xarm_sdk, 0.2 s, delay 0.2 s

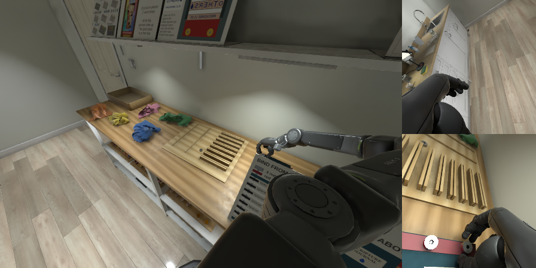R 188 -663 67, 0 0 -100, 98 -22 0, 25, tips 14 27 124, 24 66 125, 6 69 125, -10 41 60, -22 40 54. L 274 380 344, 0 0 -100, -87 -50 0, 96, tips 15 12 123, 21 -106 124, 4 -106 125, -13 -107 122, -28 -104 102. Base. Head -43 39. Camera 50 -60 623, 57 -53 -62, -68 -73 0
right.set_servo_cartesian([188.2, -662.5, 67.1, -180.0, 0.1, 77.2])
right.set_gripper_position(224)
right.move_thumb(14.3, 27.1, 124.4)
right.move_index(23.9, 66.2, 125.1)
right.move_middle(6.3, 68.5, 125.3)
right.move_ring(-9.9, 41.4, 59.5)
right.move_little(-21.6, 40.1, 53.6)
left.set_servo_cartesian([274.2, 380.5, 344.3, -179.8, 0.0, -59.9])
left.set_gripper_position(850)
left.move_thumb(15.1, 12.0, 123.1)
left.move_index(21.1, -105.7, 124.2)
left.move_middle(4.0, -106.2, 125.3)
left.move_ring(-12.5, -106.9, 121.5)
left.move_little(-28.1, -104.4, 102.2)
base.move(0.0, 0.0, 0.0)
head.move(-43.2, 38.5)

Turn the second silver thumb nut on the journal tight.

right.set_servo_cartesian([189.0, -662.9, 67.1, -180.1, 0.0, 104.7])
right.set_gripper_position(167)
right.move_thumb(14.6, 31.3, 124.3)
right.move_index(23.9, 63.3, 125.1)
right.move_middle(6.3, 63.7, 125.3)
right.move_ring(-9.9, 39.7, 65.1)
right.move_little(-21.2, 39.0, 59.3)
left.set_servo_cartesian([275.1, 380.4, 344.1, -179.8, 0.0, -59.9])
base.move(-0.1, 0.0, 0.0)
head.move(-43.0, 38.5)
